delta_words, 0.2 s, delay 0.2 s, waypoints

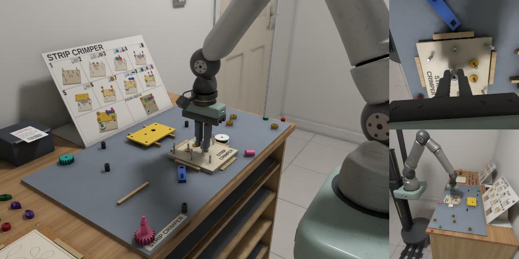R 29 430 827, 0 100 0, -83 0 56, 13. Base. Camera 486, 1 43 90, 100 -1 0

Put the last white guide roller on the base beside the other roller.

R down 10 tipaway 0 close 13 B500500500
